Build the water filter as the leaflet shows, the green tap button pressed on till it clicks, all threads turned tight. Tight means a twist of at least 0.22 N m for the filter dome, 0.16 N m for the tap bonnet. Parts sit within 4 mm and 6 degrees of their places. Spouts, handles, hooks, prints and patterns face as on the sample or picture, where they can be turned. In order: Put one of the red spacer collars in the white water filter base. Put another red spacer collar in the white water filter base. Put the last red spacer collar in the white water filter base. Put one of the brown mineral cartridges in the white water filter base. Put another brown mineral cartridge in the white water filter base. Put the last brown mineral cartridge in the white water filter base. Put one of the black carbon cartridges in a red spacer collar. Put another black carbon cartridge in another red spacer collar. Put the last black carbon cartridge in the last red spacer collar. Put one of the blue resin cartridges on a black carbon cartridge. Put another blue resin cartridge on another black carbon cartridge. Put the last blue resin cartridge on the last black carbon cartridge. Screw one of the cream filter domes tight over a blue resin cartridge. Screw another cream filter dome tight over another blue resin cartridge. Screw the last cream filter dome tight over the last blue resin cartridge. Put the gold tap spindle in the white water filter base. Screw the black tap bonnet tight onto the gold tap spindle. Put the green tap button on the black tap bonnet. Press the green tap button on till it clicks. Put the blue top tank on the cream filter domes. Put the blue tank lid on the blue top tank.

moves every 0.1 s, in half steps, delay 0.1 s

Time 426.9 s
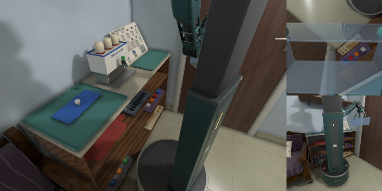C537 R613589479500600500401500517148t500412649i573542651m413550642e562567438

B500500588
B500500589
B500500589
B500500588
B500500588
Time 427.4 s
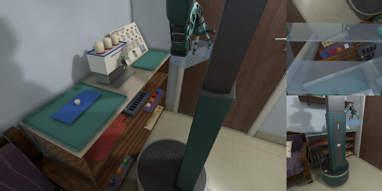C537 R582589495500600500401500485148t500412649i573542651m413550642e546568441

B500500586
B500500584
B500500581
B500500579
B500500576
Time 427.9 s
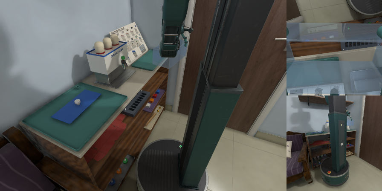C537 R548589501500600500411500455148t500412649i573542651m413550642e531568438

B500500572
B500500567
R502498500 B500500562
B500500558
B500500553
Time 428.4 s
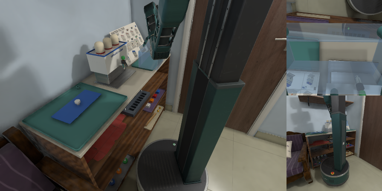C537 R521589498500600500424500435148t500412649i573542651m413550642e519568433

B500500548
B500500542
B500500536
B500500530
R502498500 B500500523
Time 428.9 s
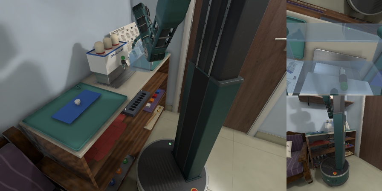C537 R505589492500600500436500423148t500412649i573542651m413550642e513568427

B500500517
B500500510
B500500505
hold
hold
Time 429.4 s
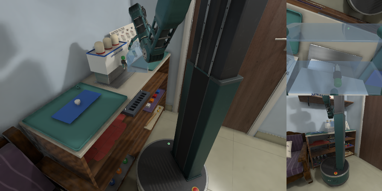C537 R500589490500600500439500421148t500412649i573542651m413550642e511568425

hold
R495482507502500502500
R490462513507500505500
R481436525511502507500
R474420532513502510500
R465408541514500512500
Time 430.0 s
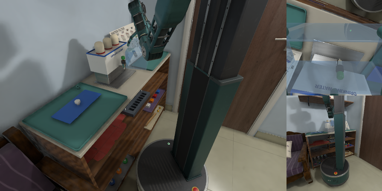C537 R498582493497600504439502421148t500412649i573542651m413550642e509565429

R461408541514496514500
R453410540512492517500
R445416539508490519500
R430430539501492520500
R418446539495494521500
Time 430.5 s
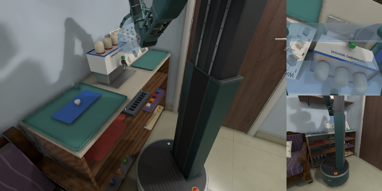C537 R486559504484598514442502419148t500412649i573542651m413550642e503553442

R409464532485496512500
R406478522476498503500
R411488511469498492500
R420492502468500486500
R431498493476506483500
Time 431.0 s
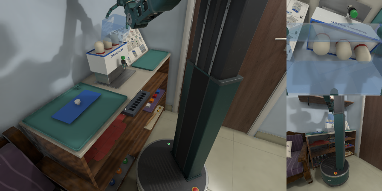C537 R463551511478597497445485418148t500412649i573542651m413550642e491531452

R440504486482510482500
R447510479490514483500
R454514470502520484500
R461522465512526484500
R471526465520528485500
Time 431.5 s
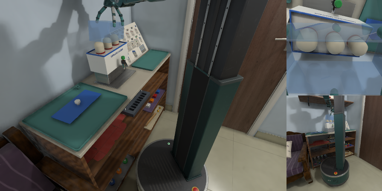C537 R448553507492599485433483427148t500412649i573542651m413550642e478511452

R480528470521524487500
R489530477515518490500
R496524486509512495500
R501514494
R500502498502500500500
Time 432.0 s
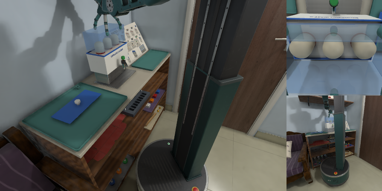C537 R443560501501600500420501441148t500412649i573542651m413550642e472519444

hold
hold
hold
hold
hold
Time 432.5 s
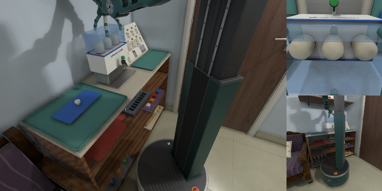C537 R443561501502600500420502441148t500412649i573542651m413550642e472520443

R500496498
hold
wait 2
R504504499
R506508501500502500500
R504510501
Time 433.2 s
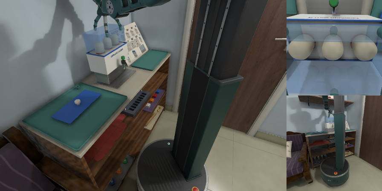C537 R443561500502600500420502441148t500412649i573542651m413550642e472521443

R500506500
R500504500
R500504498
R502506498
R500506500
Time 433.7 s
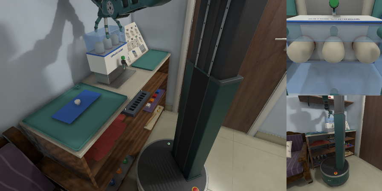C537 R444564501502600500419502441148t500412649i573542651m413550642e472521443

R500504500
R500502500
hold
hold
R500502500m515491507
Rt500497498i496498501m510494505
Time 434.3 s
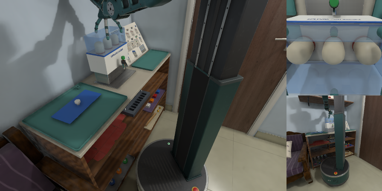C537 R444565501502600500419502441148t500412649i573542651m413550642e472522443

Rt500488493i510506495m501500501
Rt500483489i518510488m495503497
Rt500484490i519511487m494503496
R502500498t500492494m494503496
Rt500497498i505503496m497502498
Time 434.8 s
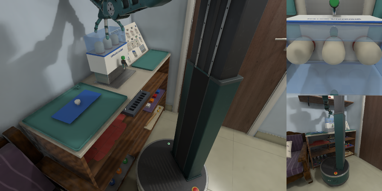C537 R444565501502600500419501441148t500396639i588551642m410552640e472522443

Rm499501500
hold
hold
R500496500
R500486500
R500474498
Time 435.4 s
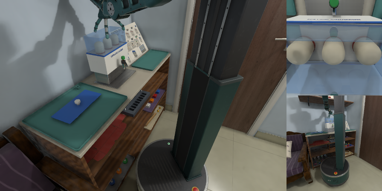C537 R444565501502600500419501441148t500393637i592553639m407554639e472522443

R500458498
R500448500
R500450500
R500462500
R500480500
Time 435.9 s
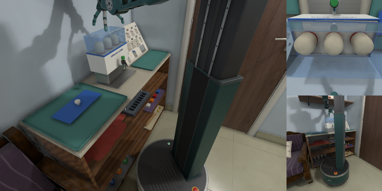C537 R444554501502600500419502441148t500393637i592553639m407554639e471517444

hold
hold
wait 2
R490500487502488498500t500504503i497498502m501499500
R479500477503476496500t500509508i492495506m507496504
R467500466505468495500t500512509i489494508m510495506
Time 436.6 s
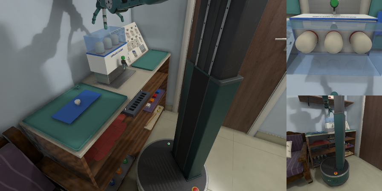C537 R443552500502600501421502439148t500394637i592553639m407554639e471517444

R463500460507464495500t500512508i490494507m510494507
R462500454507462495500t500511507i491495507m509495507
R463500450505464495500t500509506i490494507m510494508
R463500444505464495500t500507504i490494505m510494506
R462500436507464495500t500507502i489494503m511494504
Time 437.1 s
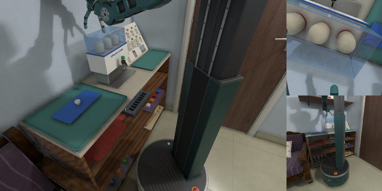C537 R434552490505600508444509418148t500411650i578545649m420546648e466527434

R458502421508464497500t500507501i491495501m511494502
R454504407508466497500t500506501i490494501m509495501
R457510401508468497500t500505500i490494500m510494500
R459516398506472497500t500506500i490494500m510494500
R461528402504474499500t500509500i491495500m510494500
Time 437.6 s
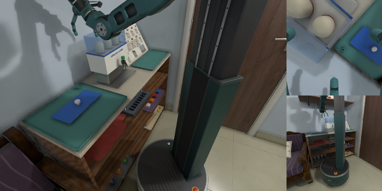C537 R423553469505599517473517405132t500422653i562536653m437537653e462538418

R464542406502476500500t500510500i490494500m510494500
R469558413500476500500t500509500i490494500m510494500
R470568421496478501500t500508500i490494500m510494500
R473578431494478501500t500508500i490494500m510494500
R476586439492480499500t500509500i490494500m510494500
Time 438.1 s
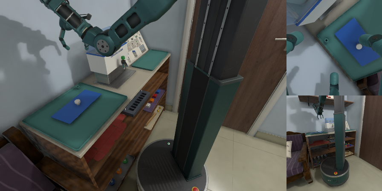C537 R413565445501598519495519402100t500435653i547527653m452528653e464549402

R479592446490482499500t500510500i490494500m510494500
R479596450490484499500t500510500i490494500m510494500
R482598452490484501500t500509500i489494500m511494500
R484598454490484501500t500511500i491495500m510494500
R484598454488484500500t500512500i495497500m505497500
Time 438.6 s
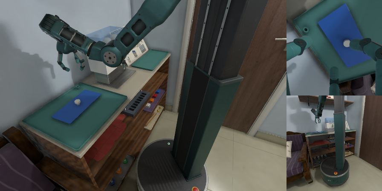C537 R407590430500599511511511401067t500450653i532519653m467519653e470557395

R482598454488486500500t500512500i497498500m504498500
R482594456490486499500t500512500
R485586460492486499500t500504499i493496498m507496498
R490568471494490501500t500512496i482489492m519489492
R494546483496494501500t500501500i499499500m501499500
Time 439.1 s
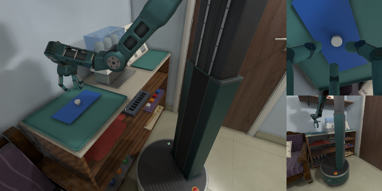C537 R403615418500600502524502403044t500467653i525515652m475515652e473560391

R497524494t500511497i492495496m508495496
Rt500498502i510506504m490506504
hold
hold
R502516500
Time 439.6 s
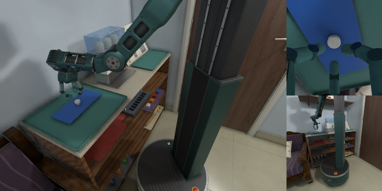C537 R402621416500600500527500404036t500472652i522513651m478513651e472559391

R502534500
R500548500500502500500
R498550500
R500544500
R500534500
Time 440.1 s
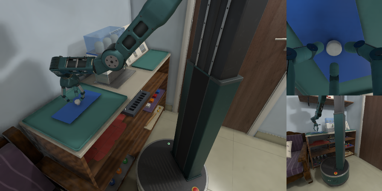C537 R402630416500600500526500403042t500470652i525515653m475515653e471558391

R500518500
hold
hold
hold
Rt500505500i496497500m505497500
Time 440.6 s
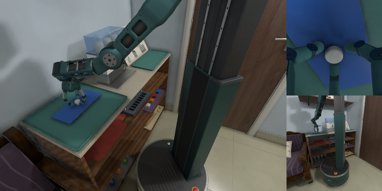C537 R402634416500600500526500403042t500470652i525515653m475515653e469557391

hold
Rt500505500i495497500
Rt500505500i495497500m505497500
Rt500505500i495497500m505497500
Rt500505500i495497500m501500500
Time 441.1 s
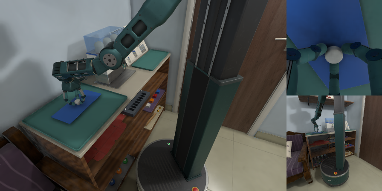C537 R402634416500600500526500403029t500477653i519511653m480512653e470557391

Rt500502499i498499499m503498499
Rt500507497i491495495m511494495
Rt500512494i485491491m517490491
hold
R500490500i486492493
R500472500
R500446502502500502500
R503420506504500499500
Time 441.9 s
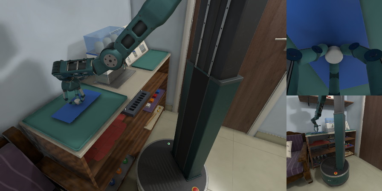C537 R402632416500600500526500403026t500479652i518510652m481511653e470558391

R508402513506500497500t500513495i484491492m517490491
R510394519508502497500t500515493i482490490m519489489
R513394525511502495500t500516493i480489489m521488488
R515394524513502494500
R513392523513502494500
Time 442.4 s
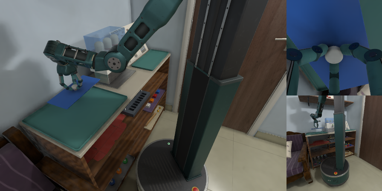C537 R405608420502600506525506403025t500479652i517510652m481511652e473560391

R512392519513504494500
R512392519515504494500
R517392520513502494500
R517394526511502495500
R518396534511502495500
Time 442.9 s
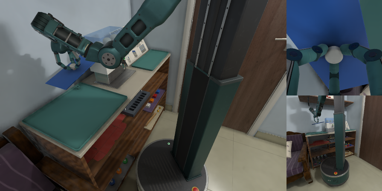C537 R409580426507598518524516404025t500479652i517510652m481511652e468555391

R524404545510502497500
R529410555
R535422568502500502500
R538432578499498506500
R545450587497496508500
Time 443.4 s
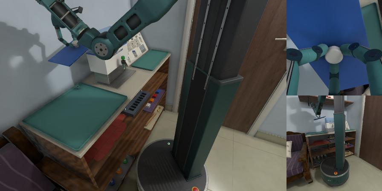C537 R415555439508597525523522405025t500479652i517510652m481511652e462548398

R548464593495494511500
R551482596495492511500
R551494598493492511500
R549500599491494509500
R543500601489496507500
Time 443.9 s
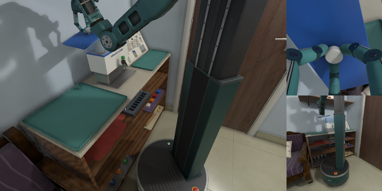C537 R428548463498598520526520406025t500479652i517510652m481511652e468547416

R536498604489500505500
R528498607486502500500
R520492606485504496500
R515488603485504494500
R509492586487504496500
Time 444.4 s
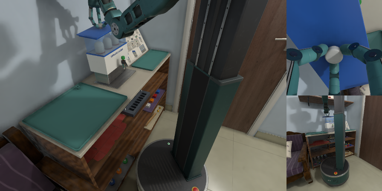C537 R436548490496600508526508404025t500479652i517510652m481511652e476539436

R506500560491504495500
R502504532
R499502510
hold
hold
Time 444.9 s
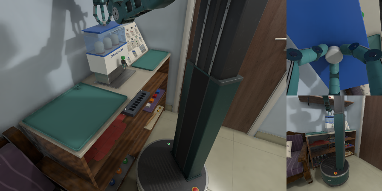C537 R438548504500600500524500403025t500479652i517510652m481511652e477527445

hold
R500514500500502500500
R498526502500504500500
R498526500500504500500
R500514500500502500500
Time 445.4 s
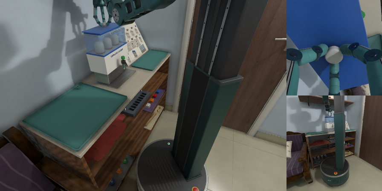C537 R438551504500600501522501403025t500479652i517510652m481511652e477529444

R500508498
R502506500
R502506500
R500506500
R500506498
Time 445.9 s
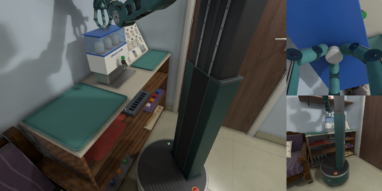C537 R438554504500600500521500402025t500479652i517510652m481511652e478530443

R500504498
R500502500
R500500500
hold
hold
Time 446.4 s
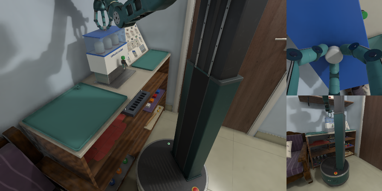C537 R438555504500600501521501402025t500479652i517510652m481511652e478531443

R502500500t500508496i490495495m511493495
Rt500499500i499500500m501500500
Ri501500500m499500500
R500500498t500499500i501501500m499501500
Rt500499500i502501500m499501500
Rt500498500i502501500m498501500
Rt500491500i508505500m493504500
Rt500493500i507504500
hold
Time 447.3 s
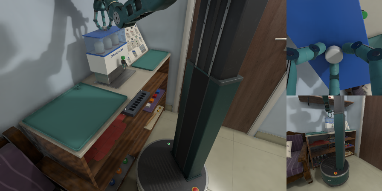C537 R438555504500600501521501402039t500471653i523514652m476514653e478531443

hold
hold
hold
R500490500
R500474500
R512466496
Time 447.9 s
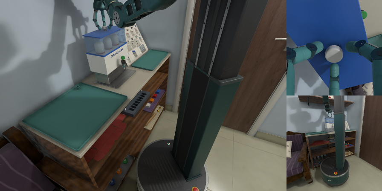C537 R438554504500600500521501402046t500469653i527516653m472516653e478531443

R529468488504502501500
R552486477508506503500
R572514467508510503500
R584532463504514501500
R588534466496518499500
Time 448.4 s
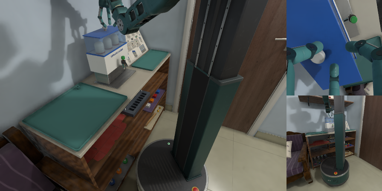C537 R449551499498600506516506402046t500469653i527516653m472516653e482538441

R587534469492522497500
R583538469492522497500
R569534471494520497500
R549520476494516499500
R526506483496510499500
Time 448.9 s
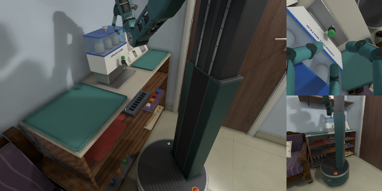C537 R470560491499600501498501400046t500469653i527516653m472516653e493552437

R511502493
hold
hold
hold
hold
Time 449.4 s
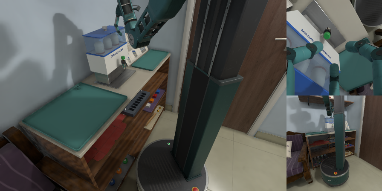C537 R472560489500600500495500400046t500469653i527516653m472516653e494553436

hold
hold
hold
hold
hold
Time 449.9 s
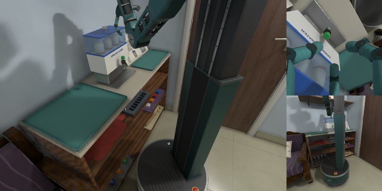C537 R472560489500600500496500400046t500469653i527516653m472516653e494553436

hold
hold
hold
hold
hold
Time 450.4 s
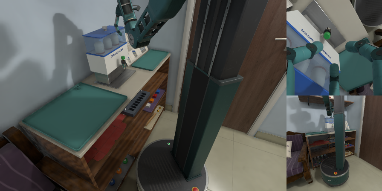C537 R472560489500600500496500400046t500469653i527516653m472516653e494553436

done
